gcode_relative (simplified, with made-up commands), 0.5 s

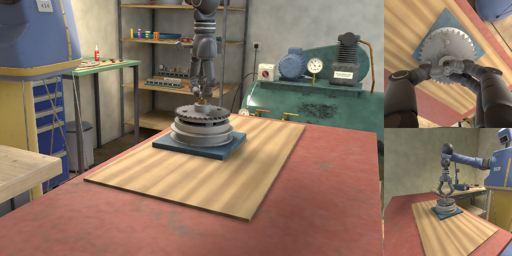R 795 -232 152, 0 0 -100, -49 87 0, 9, tips 0 -20 158, 15 11 160, -15 13 159. Camera 1045 -1259 374, -25 92 -29, 96 27 3

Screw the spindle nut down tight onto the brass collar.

G91 G1 X-0.3 Y0.8 Z0.8 A0.1 B0.2 C-49.4 S0.0
